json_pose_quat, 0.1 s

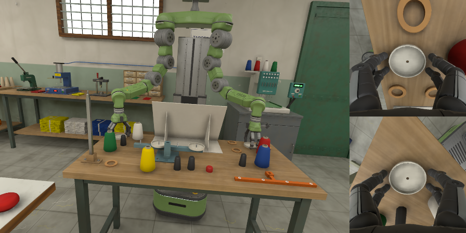R 422 -378 17, -1 1 -100, -74 67 1, 86, tips 19 -51 147, 18 51 147, -18 51 147, -18 -51 146. L 291 450 19, 0 0 -100, 99 13 0, 86, tips 19 51 146, 18 -51 147, -18 -51 147, -18 51 147. Base. Camera 1458 158 452, -95 -17 -25, -19 98 6
{"right": {"position": [0.422, -0.378, 0.017], "rotation": [0.003, 0.405, -0.914, -0.005], "gripper": 0.086, "thumb": [0.019, -0.051, 0.147], "index": [0.018, 0.051, 0.147], "middle": [-0.018, 0.051, 0.147], "ring": [-0.018, -0.051, 0.146]}, "left": {"position": [0.291, 0.450, 0.019], "rotation": [0.001, -0.658, -0.753, 0.000], "gripper": 0.086, "thumb": [0.019, 0.051, 0.146], "index": [0.018, -0.051, 0.147], "middle": [-0.018, -0.051, 0.147], "ring": [-0.018, 0.051, 0.147]}, "base": [0.000, 0.000, 0.000]}

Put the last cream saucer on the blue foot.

{"right": {"position": [0.422, -0.379, 0.014], "rotation": [0.002, 0.405, -0.914, -0.004], "thumb": [0.019, -0.052, 0.146], "index": [0.018, 0.052, 0.147], "middle": [-0.018, 0.052, 0.147]}, "left": {"position": [0.291, 0.451, 0.015], "rotation": [0.001, -0.658, -0.753, -0.001], "thumb": [0.019, 0.052, 0.146]}}
